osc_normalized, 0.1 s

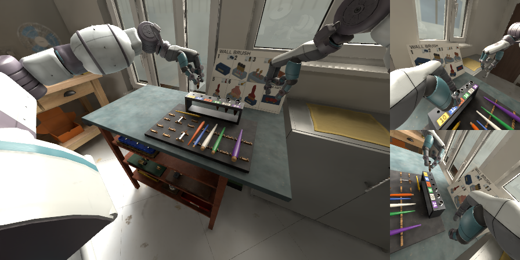R 771 189 186, -1 0 -100, 41 91 0, 13, tips 22 34 153, 23 81 155, 8 55 93. L 653 472 193, -1 -65 -76, -98 15 -11, 1, tips 21 -41 153, 25 -69 155, 9 -56 79. Camera 239 61 389, 53 55 -64, 72 -69 0

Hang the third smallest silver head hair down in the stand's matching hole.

[0.000, 0.001, 0.000, 0.000, 0.000, 0.000, 0.78, 0.000, 0.000, 0.000, 0.000, 0.000, 0.000, 0.000, 0.000, 0.000, 0.069, -0.047, -0.025, -0.095, 0.073, 0.084, 0.99, 0.000, 0.000, 0.000, 0.000, 0.000, 0.000, 0.000, 0.000, 0.000]
